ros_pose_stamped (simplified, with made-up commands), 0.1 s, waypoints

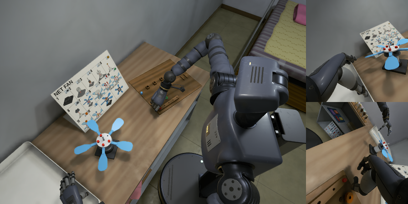R 355 -311 65, 17 -3 -98, 31 95 2, 12, tips 17 28 106, 18 67 107, 7 44 74, -10 40 66, -21 39 60. L 668 213 151, 16 -54 -82, -67 55 -50, 96, tips 15 12 123, 21 -106 124, 4 -106 125, -12 -107 122, -28 -104 102. Base. Camera 358 361 1088, 2 -57 -82, -99 -11 5
right_pose: {position: {x: 0.3548, y: -0.3115, z: 0.0647}, orientation: {x: 0.158, y: 0.983, z: -0.003, w: 0.089}}
right_gripper: {position: 0.0123}
right_thumb: {thumb_x: 0.0174, thumb_y: 0.0278, thumb_z: 0.1063}
right_index: {index_x: 0.0176, index_y: 0.0667, index_z: 0.1074}
right_middle: {middle_x: 0.0066, middle_y: 0.0435, middle_z: 0.0738}
right_ring: {ring_x: -0.0097, ring_y: 0.0405, ring_z: 0.0663}
right_little: {little_x: -0.0212, little_y: 0.0392, little_z: 0.0598}
left_pose: {position: {x: 0.6683, y: 0.2126, z: 0.1510}, orientation: {x: 0.368, y: -0.881, z: 0.296, w: 0.030}}
left_gripper: {position: 0.0960}
left_thumb: {thumb_x: 0.0151, thumb_y: 0.0120, thumb_z: 0.1231}
left_index: {index_x: 0.0211, index_y: -0.1057, index_z: 0.1242}
left_middle: {middle_x: 0.0040, middle_y: -0.1062, middle_z: 0.1253}
left_ring: {ring_x: -0.0125, ring_y: -0.1069, ring_z: 0.1215}
left_little: {little_x: -0.0281, little_y: -0.1044, little_z: 0.1022}
base: {forward: 0.0000, left: 0.0000, turn_left: 0.000}

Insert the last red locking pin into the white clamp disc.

right_pose: {position: {x: 0.3468, y: -0.3218, z: 0.0533}, orientation: {x: 0.158, y: 0.983, z: -0.005, w: 0.093}}
right_gripper: {position: 0.0124}
right_thumb: {thumb_x: 0.0170, thumb_y: 0.0278, thumb_z: 0.1062}
right_index: {index_x: 0.0168, index_y: 0.0664, index_z: 0.1073}
right_middle: {middle_x: 0.0066, middle_y: 0.0435, middle_z: 0.0739}
right_ring: {ring_x: -0.0097, ring_y: 0.0406, ring_z: 0.0664}
right_little: {little_x: -0.0210, little_y: 0.0391, little_z: 0.0598}
left_pose: {position: {x: 0.6690, y: 0.2126, z: 0.1517}, orientation: {x: 0.374, y: -0.880, z: 0.291, w: 0.028}}
base: {forward: 0.0000, left: -0.0001, turn_left: 0.000}
